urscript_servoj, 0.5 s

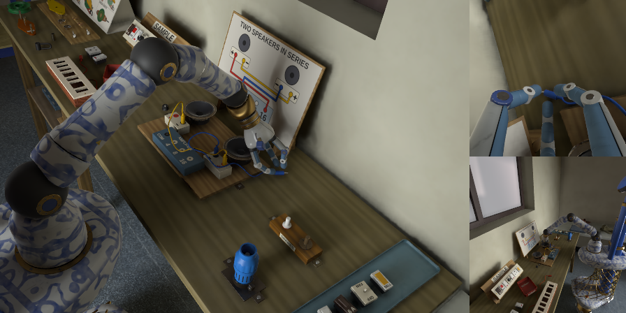R joints 11 50 5 81 -57 49 -71, 639 -220 41, 14 -60 -79, -17 77 -61, 24, tips 0 -20 146, 17 10 147, -17 10 147. Torso joints 499. Base. Camera -201 -609 850, 64 41 -65, 59 -80 8
servoj([0.1868, 0.8782, 0.0906, 1.4217, -0.9892, 0.8493, -1.2412])
rq_move(213)
set_thumb([0.000, -0.020, 0.146])
set_index([0.017, 0.010, 0.147])
set_middle([-0.017, 0.010, 0.147])
set_torso([0.499])
set_base([0.000, 0.000, 0.0000])

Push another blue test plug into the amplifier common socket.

servoj([0.1900, 0.9452, 0.0812, 1.3670, -0.9951, 0.8399, -1.2438])
rq_move(212)
set_thumb([0.000, -0.019, 0.147])
